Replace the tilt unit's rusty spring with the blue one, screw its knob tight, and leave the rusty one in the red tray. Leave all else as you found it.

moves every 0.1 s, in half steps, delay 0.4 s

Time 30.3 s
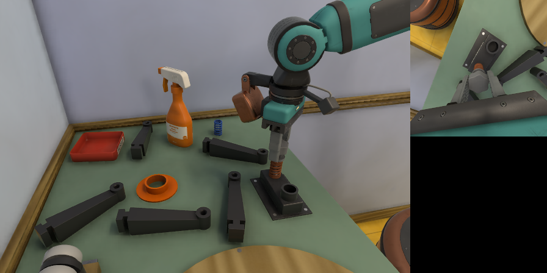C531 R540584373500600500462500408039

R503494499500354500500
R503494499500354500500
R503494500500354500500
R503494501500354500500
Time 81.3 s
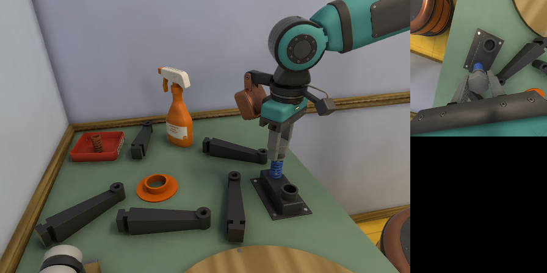C531 R540584373500600500413500450039

R502504500500646500500
R502504499500646500500
R502504499500646500500
R500504500500640500500
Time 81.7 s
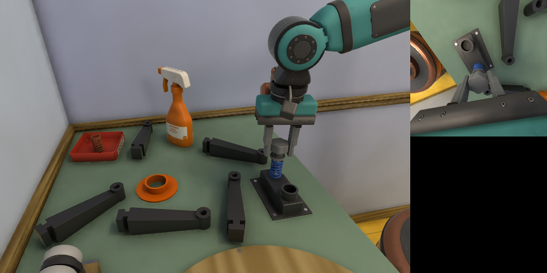C531 R540584373500600500405500531039

R500504500500602500500
R500504500500556500515
R502504501500520500500
R502504500
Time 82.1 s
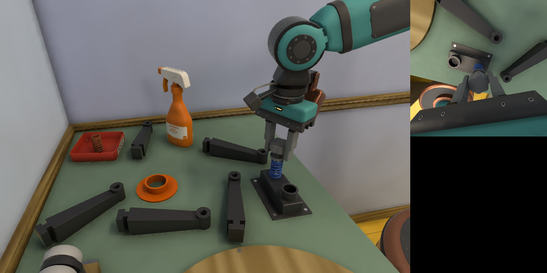C531 R540584373500600500449500586039

hold
R502498500500492500500
R502498500500454500500
R502496500500408500500
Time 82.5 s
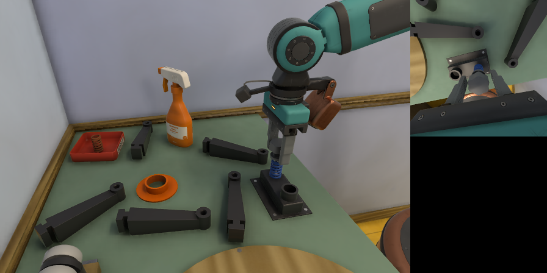C531 R540585373501600500482500598054

R502496499500372502500
R503496499499358502500
R501498498500356500500
R500498500500354500500
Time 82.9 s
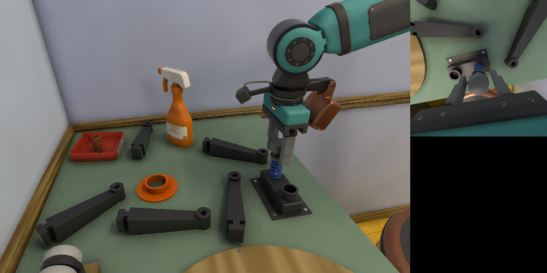C531 R540585373501600500470500595054

R500498500500354500500
R503496501500354500500
R502496500500354502500
R502496500500354502500
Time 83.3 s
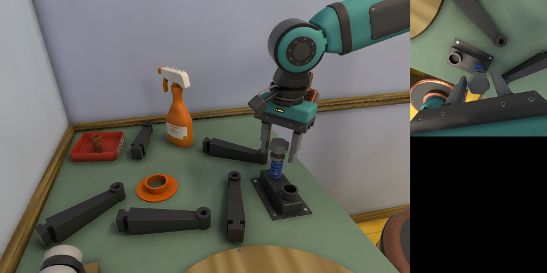C531 R540585373500600500411500546054

R502498499499354502500
R502498501500354500500
R503498500500354500500
R503498500500354500500
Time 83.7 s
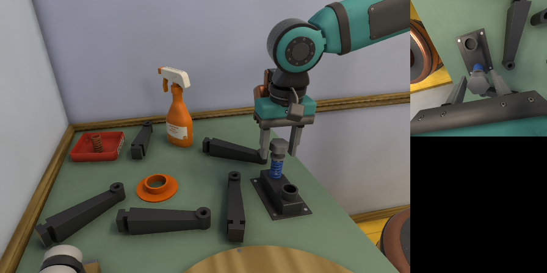C531 R540585373500600500407500464054

R502498499500354500500
R502496499500354500500
R500496500500354500500
R502498500500356500500
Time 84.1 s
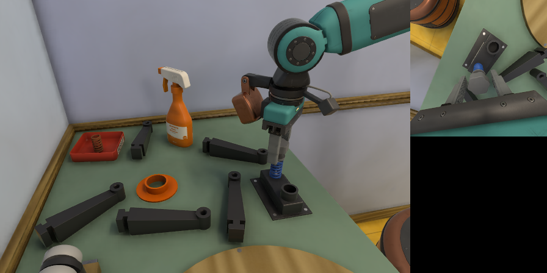C531 R540585373500600500464500407054

R502498501498356499500
R502498501498354499500
R501498501500354500500
R502498499500354500500
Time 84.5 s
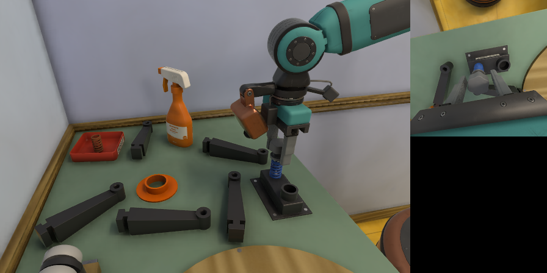C531 R540585372500600500545500411054

R502498499500354500500
R502498500500354500500
R502498500500354500500
R502498500500354500500
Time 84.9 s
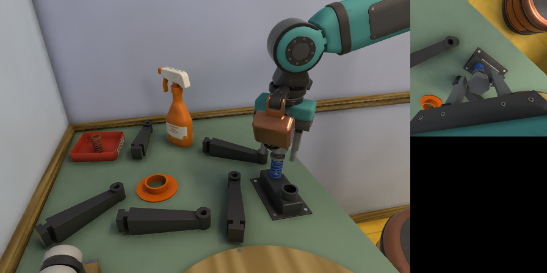C531 R540585373500600500599500483054

R502496501500354500500
R500498500500362500500
R502498499500400500500
R502498499
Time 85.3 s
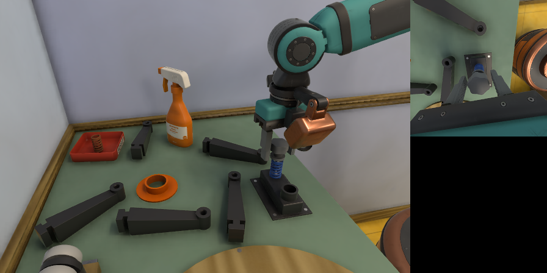C531 R540585373500600500585500553054

hold
R502496501500498500460
R502496500500500500460
R502498500500500500460
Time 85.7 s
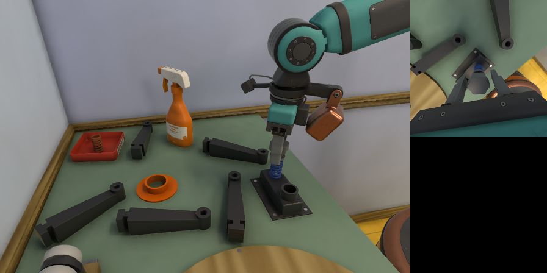C531 R540585373500600500528500596054

R502498500500500500490
R502498500500500500490
R502498500500500500490
hold
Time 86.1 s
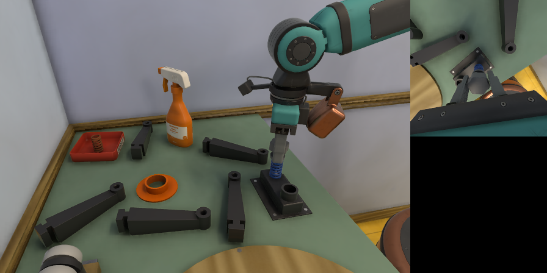C531 R540585373500600500525500597039

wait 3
R502498500500546500500
R502498500500594500500
R502498499500632500500
R502498499500644500500
R502498499500644500500
R502498501500646500500
R502498501500646500500
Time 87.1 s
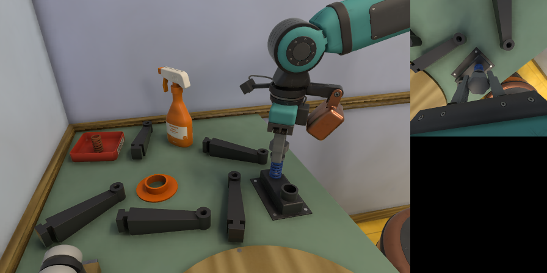C531 R540585373500600500561500580039

R502498501500646500500
R502498500500646500500
R502498500500646500500
R502498499500646500500
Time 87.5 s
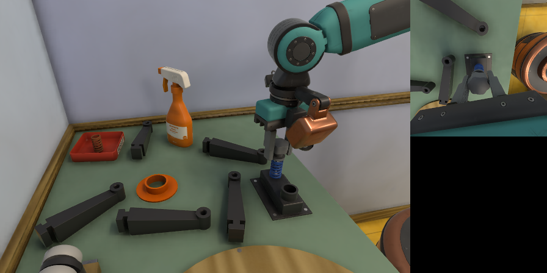C531 R540585373500600500600500509039

R502498499500646500500
R501498499500646500500
R500498500500646500500
R502498501500646500500
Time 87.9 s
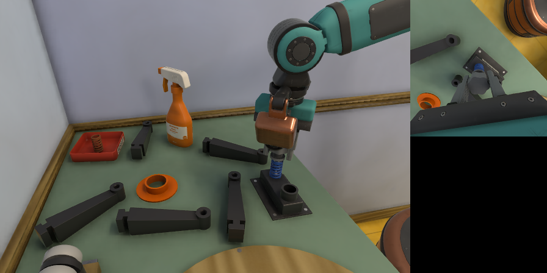C531 R540585373500600500573500432039

R502498500500646500500
R502498500500646500500
R502498500500646500500
R502498499500646500500
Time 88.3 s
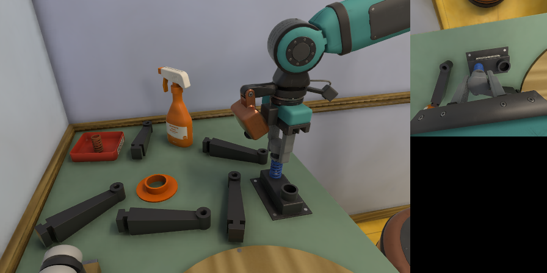C531 R540585373500600500509500400039

R500498500500646500500
R501498501500646500500
R502498501500646500500
R502498501500646500500
